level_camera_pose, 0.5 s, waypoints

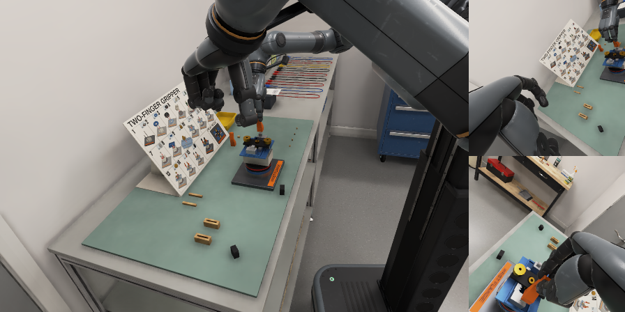R 42 435 880, 3 100 -4, -35 -3 -94, 2, tips 17 36 123, 24 54 125, 6 54 124, -14 43 57. L -31 197 400, 0 100 0, 65 0 -76, 32, tips 17 -13 109, 27 -79 110, 6 -44 75, -13 -40 67. Base. Camera 660, -5 55 83, 100 9 0
R510609470503600496465497406002t500500500i500500500m500500500r500500500 L492549350500600500565500424032t500500500i500500500m500500500r500500500 B500500500

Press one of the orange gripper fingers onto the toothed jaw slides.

R511612470503600496464497407000t506529487i498481491m500487493 Lt500501500
